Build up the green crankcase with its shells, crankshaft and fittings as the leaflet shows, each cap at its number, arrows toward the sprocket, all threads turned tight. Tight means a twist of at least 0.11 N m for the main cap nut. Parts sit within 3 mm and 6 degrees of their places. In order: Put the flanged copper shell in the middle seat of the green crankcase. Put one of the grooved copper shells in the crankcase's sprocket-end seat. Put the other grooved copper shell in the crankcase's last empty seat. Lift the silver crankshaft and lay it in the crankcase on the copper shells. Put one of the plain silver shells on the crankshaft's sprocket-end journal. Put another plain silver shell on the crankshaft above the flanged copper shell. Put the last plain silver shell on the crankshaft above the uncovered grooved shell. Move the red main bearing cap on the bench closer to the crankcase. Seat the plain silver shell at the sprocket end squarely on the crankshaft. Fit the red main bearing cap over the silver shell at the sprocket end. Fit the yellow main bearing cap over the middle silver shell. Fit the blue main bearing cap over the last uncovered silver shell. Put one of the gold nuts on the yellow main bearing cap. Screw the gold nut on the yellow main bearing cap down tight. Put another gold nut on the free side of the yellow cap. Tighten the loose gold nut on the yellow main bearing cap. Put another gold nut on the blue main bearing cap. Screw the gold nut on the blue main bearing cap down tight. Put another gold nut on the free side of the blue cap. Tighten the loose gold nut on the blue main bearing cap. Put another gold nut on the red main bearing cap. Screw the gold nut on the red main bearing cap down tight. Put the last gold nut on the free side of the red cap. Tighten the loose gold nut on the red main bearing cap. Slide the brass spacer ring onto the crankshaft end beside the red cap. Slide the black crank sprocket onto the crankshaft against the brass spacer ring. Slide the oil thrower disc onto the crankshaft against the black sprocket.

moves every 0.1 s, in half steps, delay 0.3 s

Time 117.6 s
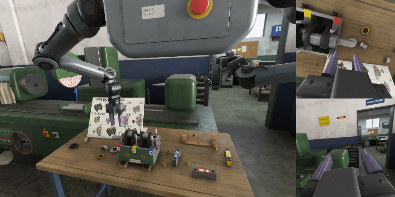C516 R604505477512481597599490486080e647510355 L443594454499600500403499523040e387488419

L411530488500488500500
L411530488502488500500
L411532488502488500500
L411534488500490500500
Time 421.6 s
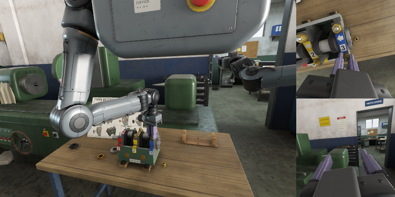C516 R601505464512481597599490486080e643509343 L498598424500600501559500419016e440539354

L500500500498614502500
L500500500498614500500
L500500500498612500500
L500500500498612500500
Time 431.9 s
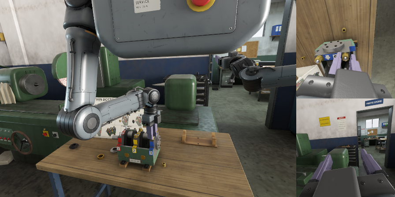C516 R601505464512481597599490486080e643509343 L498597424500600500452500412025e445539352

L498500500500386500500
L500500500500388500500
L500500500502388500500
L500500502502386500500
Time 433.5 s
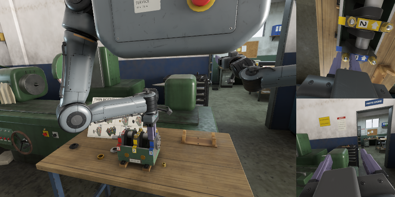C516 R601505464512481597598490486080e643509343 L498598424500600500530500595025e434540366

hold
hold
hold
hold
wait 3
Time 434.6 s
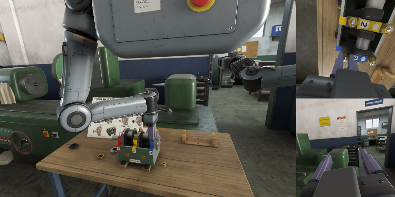C516 R601505464512481597599490486080e643509343 L498598424500600500529500596016e434540367

L500500498498616500500
L500500498498616500500
L500500498498614500500
L500500498498616500500
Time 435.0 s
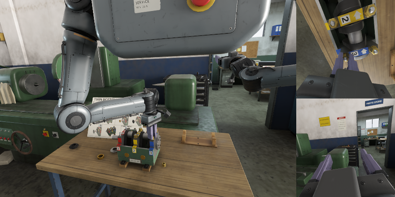C516 R601505464512481597599490486080e643509343 L498598424500600500577500564016e435540363

L500500498498614500500
L500500498498614500500
L500500498498614500500
L500500498498614500500
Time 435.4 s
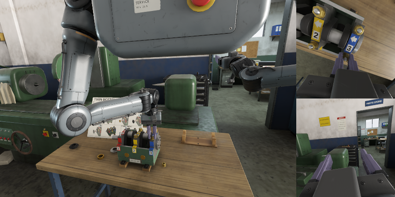C516 R601505464512481597599490486080e643509343 L498598424500600501598500481016e436539357

L500500498498614502500
L500500498498614502500
L500500498498614500500
L500500498498614500500
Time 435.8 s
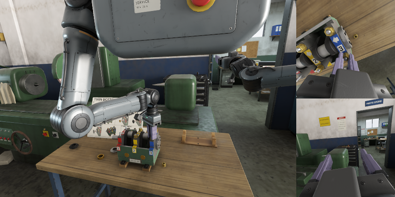C516 R601505464512481597599490486080e643509343 L498598424500600501538500407016e441539353

L500500498498614500500
L500500498498614500500
L500500498498614500500
L500500498498614500500
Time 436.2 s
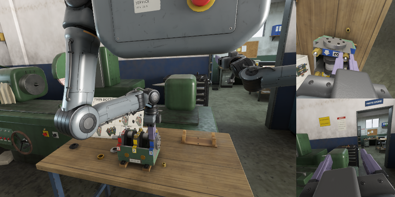C516 R601505464512481597599490486080e643509343 L498598424500600500462500407016e444539352

L500500498498606500500
L500500498500566500500
L500500500500524500500
hold
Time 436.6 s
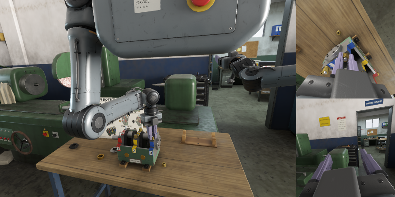C516 R601505464512481597598490486080e643509343 L498598424500600500405500470016e451540351

hold
L500500500500502500510
hold
hold
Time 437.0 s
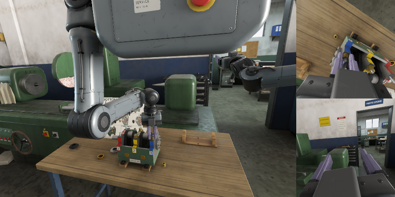C516 R601505464512481597599490486080e643509343 L498598424500600500400500498018e453540351

hold
L500496500
L500482500
L500468500e525496481
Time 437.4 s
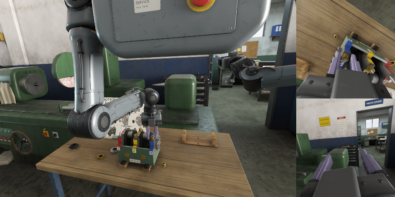C516 R601505464512481597599490486080e643509343 L498598424500600500400500499028e453540351

L504462497502500500500
L507468493508498503500
L516486482516494504500e426502523
L526504471524492505500e372504568
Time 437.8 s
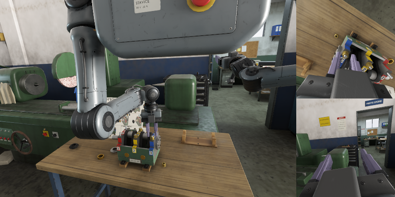C516 R601505464512481597599490486080e643510343 L498592423500600501400500499028e457539348

L529518465526494503500e360498617
L525526465524494503500e395490644
L523530467522492503500e442486650
L523534467522492501500e483484645
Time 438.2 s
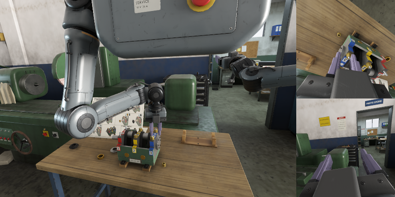C516 R601505464512481597599490486080e643509343 L503591419497599514400498495028e442540355

L520538470522492501500e515484629
L520540472522492503500
L521544475524492503500
L523562481526494501500
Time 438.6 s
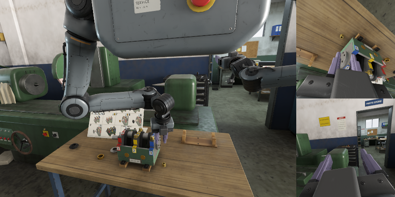C516 R601505464512481597598490486080e643510343 L508598411494594532401497489028e427537388

L518578498526494501500
L512584518518494500500
L503576527510496499500
L496556528
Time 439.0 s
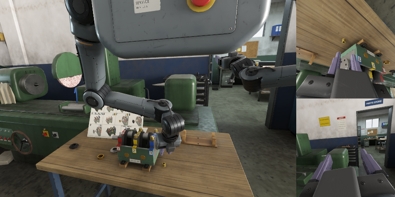C516 R601505464512481597598490486080e643510343 L513610406490586550401498483028e441535409

L495534520500500500500
L497516508
hold
hold
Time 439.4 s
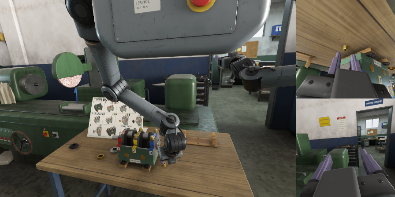C516 R601505464512481597598490486080e643510343 L513625413489582557402500480028e459531419

hold
L498514512500498500505
L497528522
L497532524500498500500
L497532522
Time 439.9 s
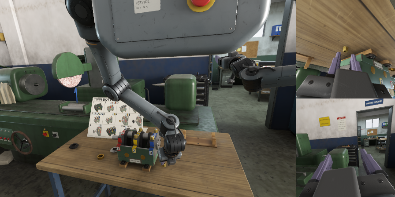C516 R601505464512481597599490486080e643510343 L513626413489582556402500480028e460531420

L495530520
L498524518
L499512510
L497504504
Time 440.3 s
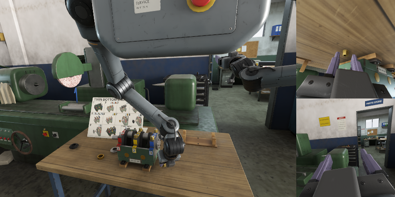C516 R601505464512481597598490486080e643510343 L512633418488582556402500479033e465529422

hold
L500500500
L500500498500500500468
L500500498
